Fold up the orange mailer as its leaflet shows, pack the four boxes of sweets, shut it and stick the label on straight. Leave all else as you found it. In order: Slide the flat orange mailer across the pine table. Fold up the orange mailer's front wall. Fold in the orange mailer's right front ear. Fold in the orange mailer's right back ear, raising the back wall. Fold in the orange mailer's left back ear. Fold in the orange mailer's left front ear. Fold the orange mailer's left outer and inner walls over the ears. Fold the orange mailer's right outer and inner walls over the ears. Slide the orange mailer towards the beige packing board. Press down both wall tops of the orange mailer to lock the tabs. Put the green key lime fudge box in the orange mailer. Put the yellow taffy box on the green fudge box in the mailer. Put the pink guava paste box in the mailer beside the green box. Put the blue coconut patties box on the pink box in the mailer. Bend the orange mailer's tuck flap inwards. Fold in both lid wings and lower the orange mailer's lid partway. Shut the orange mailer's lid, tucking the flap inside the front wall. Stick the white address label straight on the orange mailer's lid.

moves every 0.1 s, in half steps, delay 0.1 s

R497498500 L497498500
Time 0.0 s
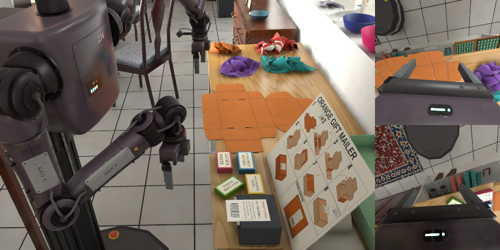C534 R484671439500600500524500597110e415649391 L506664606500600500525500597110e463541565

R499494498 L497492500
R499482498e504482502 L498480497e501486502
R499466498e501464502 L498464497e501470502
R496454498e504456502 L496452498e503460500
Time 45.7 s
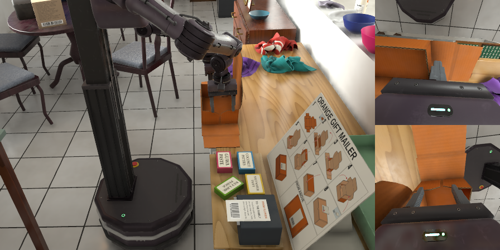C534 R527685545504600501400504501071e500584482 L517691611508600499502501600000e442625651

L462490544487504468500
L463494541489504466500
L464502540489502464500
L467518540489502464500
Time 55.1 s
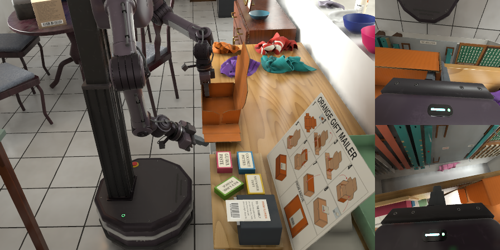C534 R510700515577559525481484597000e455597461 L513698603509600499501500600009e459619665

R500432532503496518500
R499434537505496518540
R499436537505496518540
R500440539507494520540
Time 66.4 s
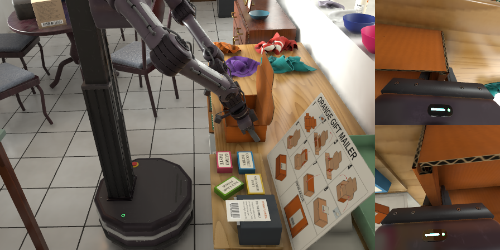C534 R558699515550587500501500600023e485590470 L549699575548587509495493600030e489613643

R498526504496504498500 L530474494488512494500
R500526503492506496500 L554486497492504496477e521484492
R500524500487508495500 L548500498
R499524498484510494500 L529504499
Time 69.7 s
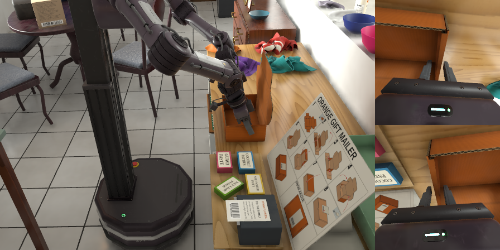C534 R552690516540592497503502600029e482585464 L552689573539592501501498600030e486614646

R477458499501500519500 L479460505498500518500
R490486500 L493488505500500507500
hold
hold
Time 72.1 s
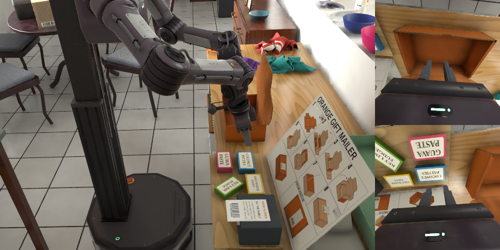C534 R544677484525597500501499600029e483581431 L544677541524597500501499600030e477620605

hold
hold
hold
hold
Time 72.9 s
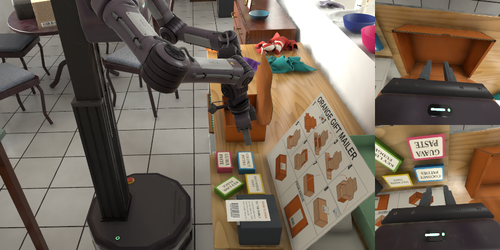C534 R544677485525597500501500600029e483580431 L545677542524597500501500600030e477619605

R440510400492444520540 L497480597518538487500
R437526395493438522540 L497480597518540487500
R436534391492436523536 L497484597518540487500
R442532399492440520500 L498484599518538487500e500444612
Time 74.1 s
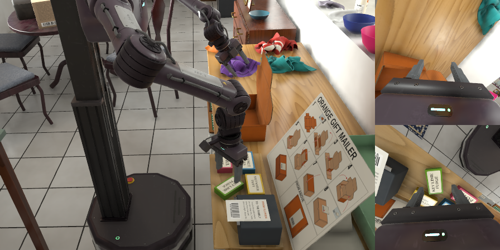C534 R524684451500600500438500578071e470572421 L554663599559581504572445543070e471586662

L577464519515560482500
L585468499492556489500
L587472481472550495500
L579476469462542502500
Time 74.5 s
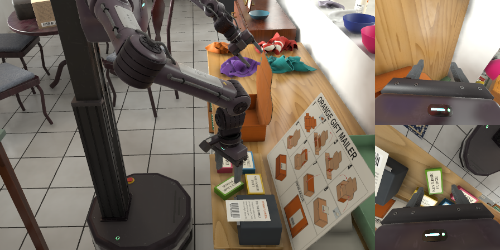C534 R524684451500600500438500578071e470572421 L571656603567573485574432502070e472578665

L547484477472524502500e533504481
L512492489488508501500
hold
hold
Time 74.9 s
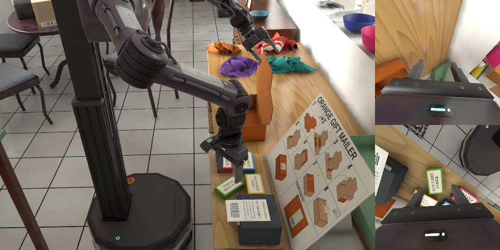C534 R524684451500600500438500578071e470572421 L582652599561568459574433499070e477578662

hold
hold
L502502499
R502500499 L500500497
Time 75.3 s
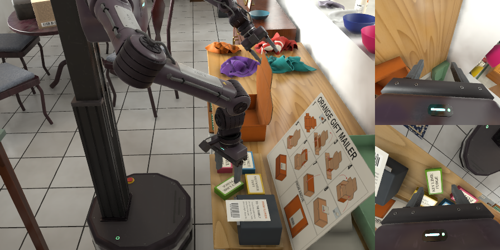C534 R524684451500600500438500578071e470572421 L582652599561568459574433499070e477578662

L499498498
R498498501
hold
hold
R502530496
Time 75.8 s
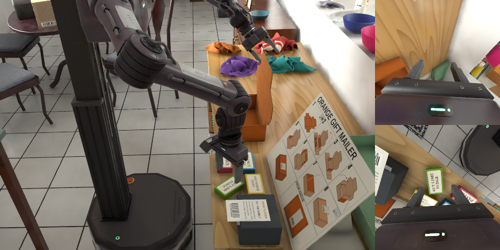C534 R524684451500600500438500578071e471572421 L582652598561568459574433499070e477579662

R506560491500500500470
R503566493
R500552497e522524521
R497528500
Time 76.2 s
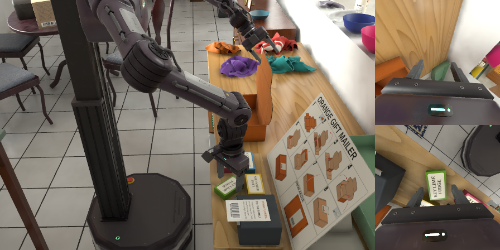C534 R525695450500600501438499578071e474577424 L582652598561568459574433499070e478579662

R500506500499500498500
hold
hold
hold
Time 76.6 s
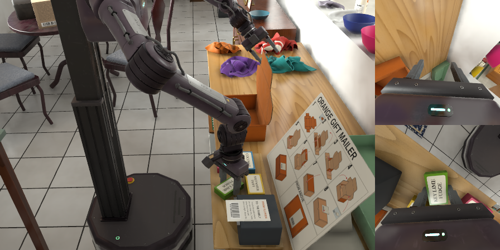C534 R525698450500600500438500578049e475578425 L582652599561568459574433499070e478579662

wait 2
R497494502
R497458507500496500500
R499422520500488500500
R498424560500466500500
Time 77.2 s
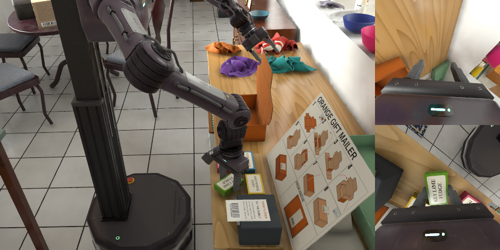C534 R525695451500600500437500577049e474577424 L582653598561568459574433499070e478579662

R497448600500446500500
R499464620500436500500
R501470624500432500500e560510541
R500474622500436500500e567510551
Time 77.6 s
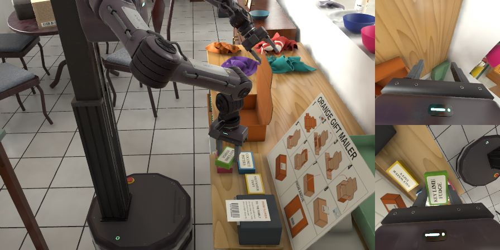C534 R525682472500600500410500545049e478575426 L582652599561568459574433499070e478579662

R502476621500442500500e569514559
R506482623500454500500e570520573
R516488623500468500500e570522586
R524494622500484500500e565522596
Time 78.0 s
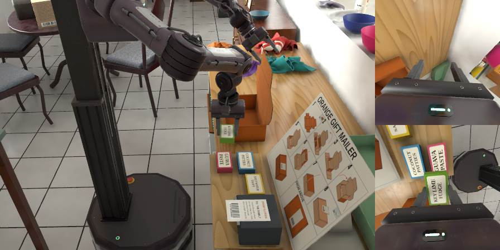C534 R527678499500600500400500506049e493578438 L582652599561568459574433499070e477579662

R529498621502494499500e558520604
R529500619
R531502617
R531502617
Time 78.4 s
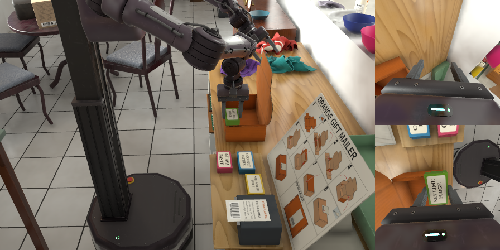C534 R535678526500600500400500501049e505582459 L582653599561568459574433499070e477579662

R531500617
R531500617
R528500610
R517498566
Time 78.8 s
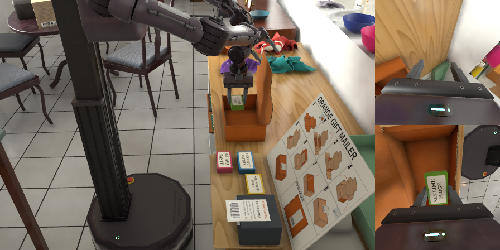C534 R541679549499600500400499501049e511584487 L582653599561568459574433499070e477579662

R504498519
R499498496
hold
R499504496
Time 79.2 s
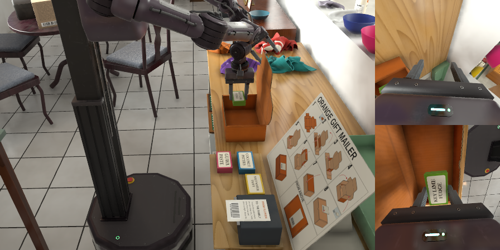C534 R544679558500600501400500501049e510584497 L582652599561568459574433499070e477579662

R500534500
R497566502
R496580501
R499578498499500498514
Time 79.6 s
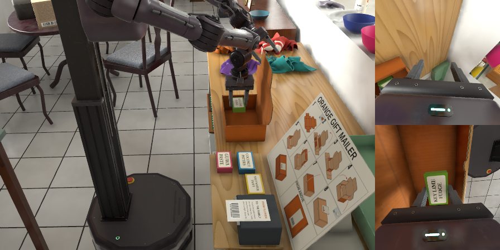C534 R544689558500600500400500501049e508587500 L582653599561568459574433500070e477579662

R499556498
R498528497
R498508497
hold
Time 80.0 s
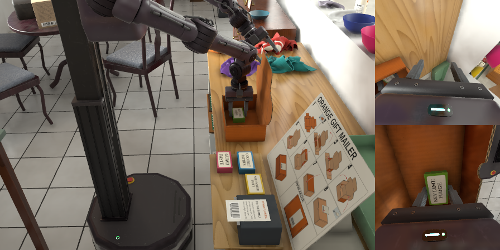C534 R544700558500600500400500501057e503592509 L582652599561568459574433499070e477579662

hold
hold
hold
R496490498
R496454498
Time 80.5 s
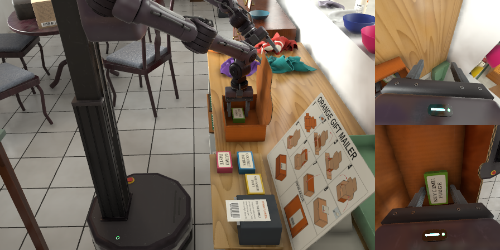C534 R544700558500600500400500501063e503592510 L582653599561568459574433499070e477579662

R497412495500502500510e538462449
R499396481
R498404462
R499440422
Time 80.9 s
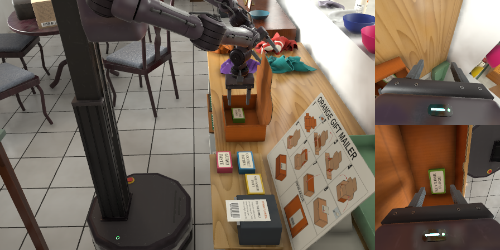C534 R544682556501600500400501502063e509585499 L582653599561568459574433499070e477579662

R501476382
R501496362
R503498361
R502500364
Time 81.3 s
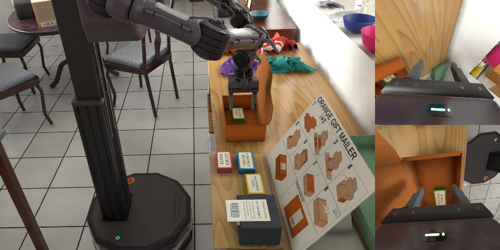C534 R545677531501600500400501502073e510582475 L582652599561568459574433499070e477579662

R501500365e471480403
R499504366e467476411
R501508365
R501514365
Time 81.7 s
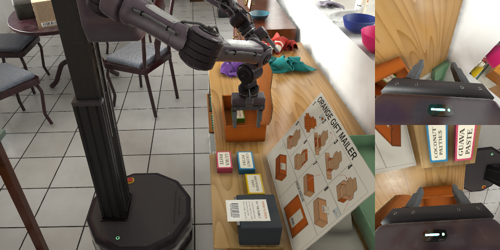C534 R545677502500600500400500502073e503578452 L582652599561568459574433499070e477579662

R498518365
R498518365
R499518366
R498518367
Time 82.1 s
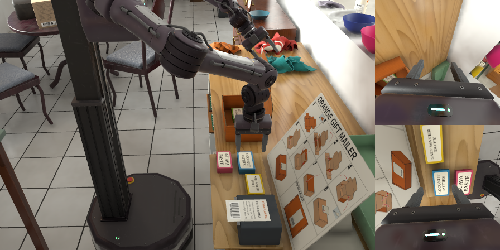C534 R545681473500600500400500502073e493575437 L582652599561568459574433499070e477579662

R497518377e474488474
R498510423
hold
hold
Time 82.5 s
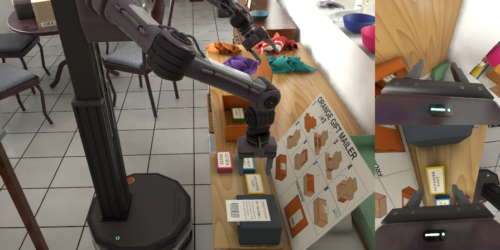C534 R544685451500600500400500502073e486573431 L582652598561568459574433499070e477579662

hold
hold
hold
R497498500
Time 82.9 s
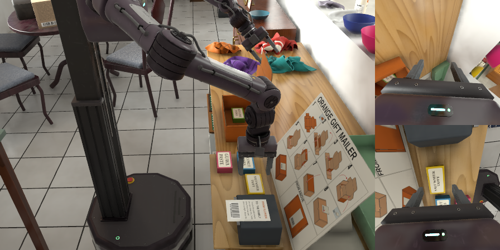C534 R544684452500600500400500502073e486573430 L582652599561568459574433499070e477579662

hold
R497498500
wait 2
R499530496
R503560490500500500470
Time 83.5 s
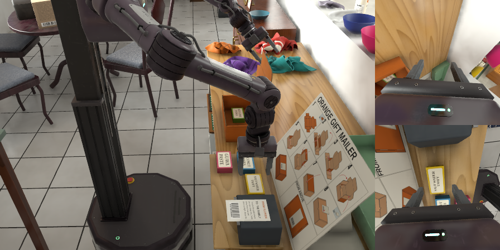C534 R544684452500600500400500502073e486573430 L582652599561568459574433499070e477579662

R503566493
R502552499
R498528501
hold
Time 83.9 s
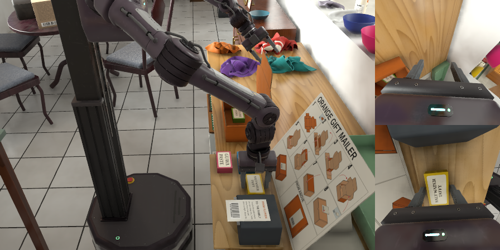C534 R545698451499600500400499502056e490580436 L582653598561568459574433499070e477579662

hold
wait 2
R498498501500500500490
hold
R498490501
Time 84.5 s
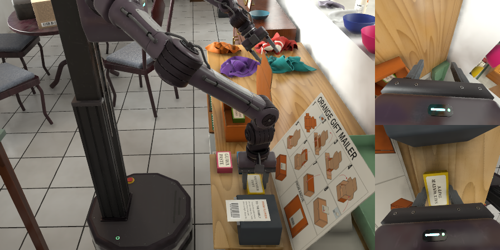C534 R545698451500600500400500502051e490580436 L582652599561568459574433499070e477579662

R497456507
R498424518
R497428556
R498448594
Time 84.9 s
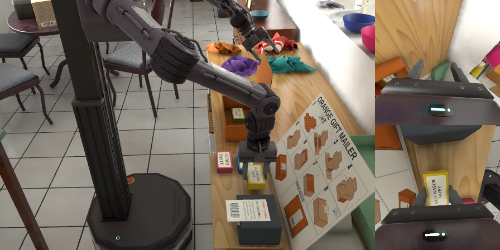C534 R545688454500600500400500502051e488576433 L582652598561568459574433499070e477579662

R498464616e533498530
R499470620e541502542
R497474622e544506549
R496476620
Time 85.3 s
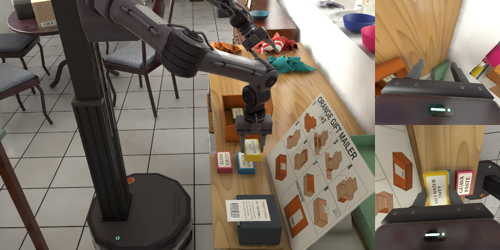C534 R546680479500600500400500502051e493575437 L582652599561568459574433499070e477579662

R495482618
R496486620
R493494622
R493498622
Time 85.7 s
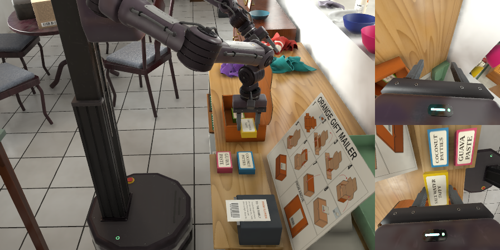C534 R546677502500600500400500502051e502578450 L582652599561568459574433499070e477579662

R492502621
R492502618
R492502621502498499500e521508607
R492502621
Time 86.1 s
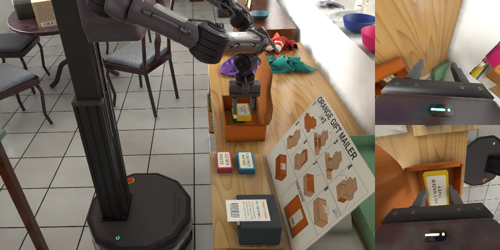C534 R545678532500600500400500502051e509582470 L582653599561568459574433499070e477579662

R493500619
R492500611
R493498566
R497498519
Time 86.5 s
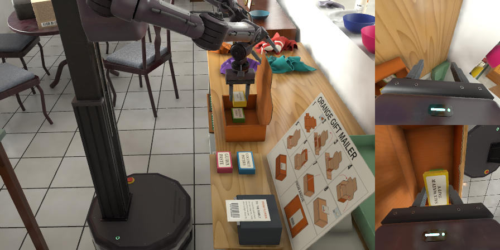C534 R544679558500600500400500501051e511583495 L582653599561568459574433500070e477579662

hold
hold
hold
hold
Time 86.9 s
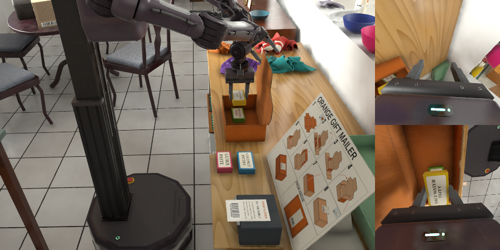C534 R544679558500600500400500501051e510583497 L582652598561568459574433499070e478579662

R497522500
R498548497
R497558495
R499554496500502500514
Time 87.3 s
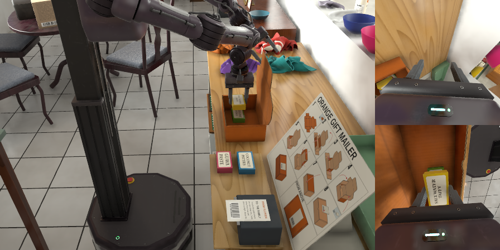C534 R544684558500600500400500501051e509586500 L582653599561568459574433500070e477579662

R498542497
R497526500
R499510498
R498500497
